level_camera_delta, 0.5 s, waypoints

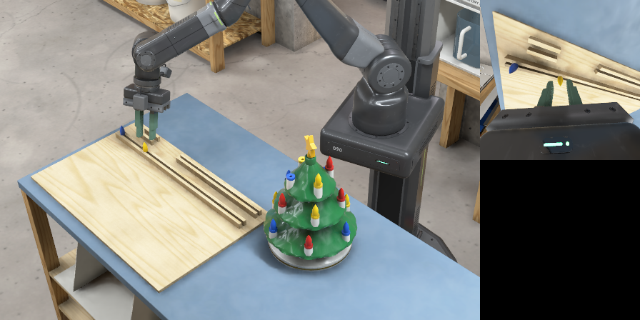R -297 1227 1646, -11 96 -27, 93 0 -38, 26. Base. Camera 1298, -3 63 78, 100 4 0

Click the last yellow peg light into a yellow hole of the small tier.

R498530491 B500500500
